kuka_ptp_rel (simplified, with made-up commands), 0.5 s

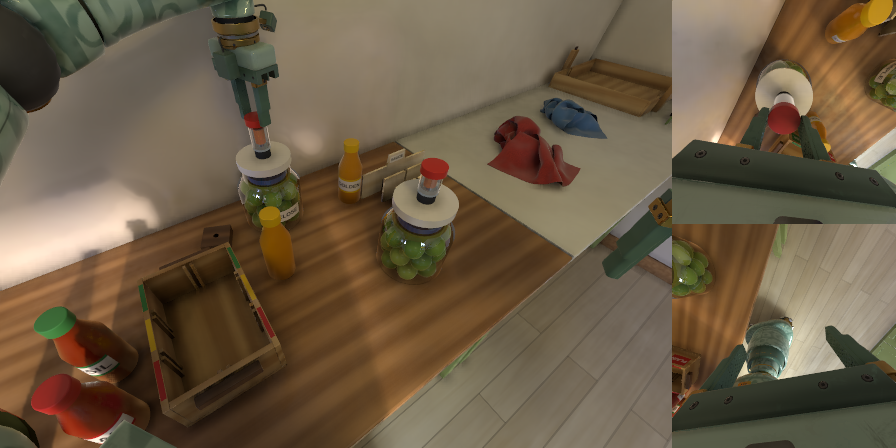R joints 142 51 -116 116 -96 105 -154, 425 -234 278, 0 0 -100, 0 -100 0, 110. L joints 118 39 -102 59 143 -119 42, 612 352 261, 0 0 -100, -30 -96 0, 42. Torso joints 275. Base. Head 20 46. Camera 168 28 512, 65 24 -72, 34 -94 0

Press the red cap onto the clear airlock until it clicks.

R: PTP_REL {A1 -0.06, A2 -0.11, A3 -0.01, A4 -0.13, A5 0.02, A6 -0.02, A7 -0.03}
L: PTP_REL {A1 -1.69, A2 0.56, A3 0.36, A4 0.98, A5 -1.95, A6 2.13, A7 -0.76}
L: GRIP(31.8)
